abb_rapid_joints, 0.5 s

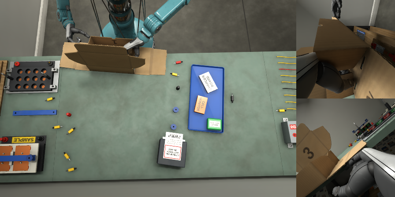R joints -21 7 4 74 146 -54 -65, 309 -176 -13, 44 90 -3, 89 -44 11, 34, tips 15 13 124, 15 80 126, 6 44 74. L joints 18 33 -48 103 35 -29 -62, 460 83 19, 72 -4 -69, 3 100 -3, 0, tips 15 -35 124, 21 -49 125, 5 -50 124. Torso joints 355. Base. Camera 898 159 1007, -24 1 -97, 2 100 0
T_ROB_R: MoveAbsJ [-20.9,6.6,3.8,73.5,146.1,-54.3,-64.8], vmax, fine, tool0;
T_ROB_R: g_MoveTo 33.7;
T_ROB_R: Set_thumb [15.1,13.2,124.4];
T_ROB_R: Set_index [15.3,80.0,125.6];
T_ROB_R: Set_middle [6.4,43.9,74.4];
T_ROB_L: MoveAbsJ [18.5,32.8,-47.9,102.5,34.6,-29.0,-62.3], vmax, fine, tool0;
T_ROB_L: g_MoveTo 0.0;
T_ROB_L: Set_thumb [14.9,-35.1,124.3];
T_ROB_L: Set_index [21.0,-48.7,124.5];
T_ROB_L: Set_middle [4.6,-49.8,124.2];
Set_torso [354.8];
Set_base [0.0,0.0,0.0];

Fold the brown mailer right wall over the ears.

T_ROB_R: MoveAbsJ [-18.5,6.1,5.6,76.6,143.4,-58.6,-73.0], vmax, fine, tool0;
T_ROB_R: g_MoveTo 33.8;
T_ROB_R: Set_thumb [15.2,13.6,124.3];
T_ROB_R: Set_index [15.4,80.4,125.6];
T_ROB_R: Set_middle [6.4,43.9,74.5];
T_ROB_L: MoveAbsJ [18.7,32.5,-48.7,100.6,35.0,-28.0,-63.1], vmax, fine, tool0;
T_ROB_L: Set_thumb [16.0,-45.4,120.9];
T_ROB_L: Set_index [20.6,-43.8,122.6];
T_ROB_L: Set_middle [4.6,-49.8,124.3];
Set_base [0.1,0.2,0.0];
